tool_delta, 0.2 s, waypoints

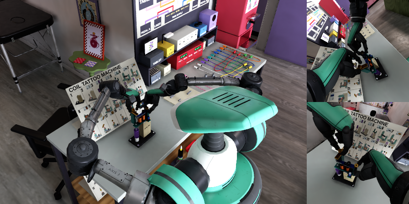R -28 890 992, -32 90 -30, -75 -4 66, 3, tips 15 34 124, 16 60 126, 7 44 63, -10 43 56, -22 42 51. L -94 847 950, 3 100 3, -60 4 -80, 4, tips 7 -34 125, 24 -61 125, 7 -44 71, -9 -40 65, -21 -40 57. Base. Camera 1950, 0 65 76, 100 0 0

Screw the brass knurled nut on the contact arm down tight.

R500500500500500500497t502518494i503482494m500500500r500499500l500500500 L500500500500500500504t509502500i491498500m500500499r500500500l499500499 B500500500
